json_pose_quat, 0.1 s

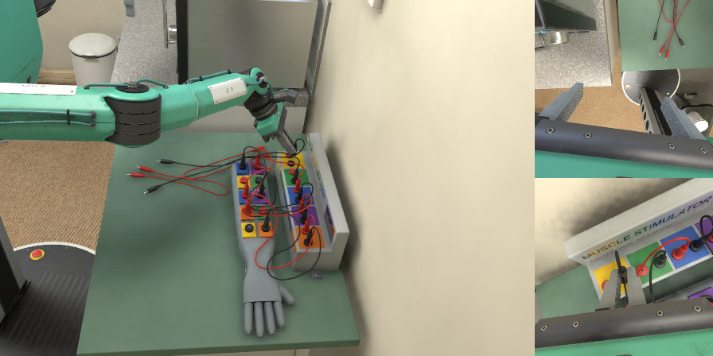R 748 193 137, 60 -1 -80, -4 -100 -2, 11. L 321 329 411, 0 0 -100, 0 -100 0, 110. Camera 731 -821 931, -3 74 -67, 99 12 10
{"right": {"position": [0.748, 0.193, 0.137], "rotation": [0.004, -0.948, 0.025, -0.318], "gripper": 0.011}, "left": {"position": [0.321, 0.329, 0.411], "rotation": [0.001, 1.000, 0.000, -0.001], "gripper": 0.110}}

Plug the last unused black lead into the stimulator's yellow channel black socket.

{"right": {"position": [0.748, 0.193, 0.135], "rotation": [0.005, -0.948, 0.025, -0.318], "gripper": 0.000}, "left": {"position": [0.320, 0.329, 0.411]}}
